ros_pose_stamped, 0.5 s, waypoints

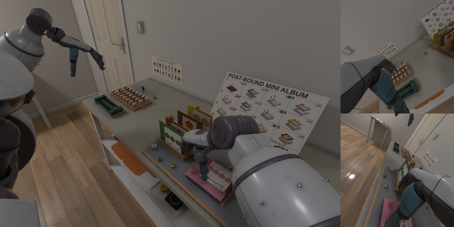R 599 -105 871, 1 4 -100, 21 98 4, 81, tips 23 -11 153, 22 127 153, 9 54 93. L 490 527 1083, 0 0 -100, -100 0 0, 119, tips 21 14 152, 30 -130 154, 6 -130 154. Base. Camera 279 -374 1353, 53 65 -55, 76 -65 -3
right_pose: {position: {x: 0.5991, y: -0.1050, z: 0.8710}, orientation: {x: 0.105, y: 0.994, z: 0.020, w: 0.002}}
right_gripper: {position: 0.0812}
right_thumb: {thumb_x: 0.0231, thumb_y: -0.0107, thumb_z: 0.1526}
right_index: {index_x: 0.0216, index_y: 0.1274, index_z: 0.1532}
right_middle: {middle_x: 0.0088, middle_y: 0.0544, middle_z: 0.0928}
left_pose: {position: {x: 0.4902, y: 0.5266, z: 1.0835}, orientation: {x: -0.707, y: 0.707, z: 0.000, w: 0.000}}
left_gripper: {position: 0.1190}
left_thumb: {thumb_x: 0.0214, thumb_y: 0.0135, thumb_z: 0.1519}
left_index: {index_x: 0.0299, index_y: -0.1296, index_z: 0.1536}
left_middle: {middle_x: 0.0058, middle_y: -0.1301, middle_z: 0.1545}
base: {forward: 0.0000, left: 0.0000, turn_left: 0.000}

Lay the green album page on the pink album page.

right_pose: {position: {x: 0.5995, y: -0.1019, z: 0.8920}, orientation: {x: 0.123, y: 0.992, z: 0.026, w: -0.010}}
right_gripper: {position: 0.0717}
right_thumb: {thumb_x: 0.0213, thumb_y: -0.0035, thumb_z: 0.1529}
right_index: {index_x: 0.0215, index_y: 0.1176, index_z: 0.1546}
right_middle: {middle_x: 0.0088, middle_y: 0.0544, middle_z: 0.0931}
left_pose: {position: {x: 0.4903, y: 0.5267, z: 1.0832}, orientation: {x: -0.707, y: 0.707, z: 0.000, w: 0.000}}
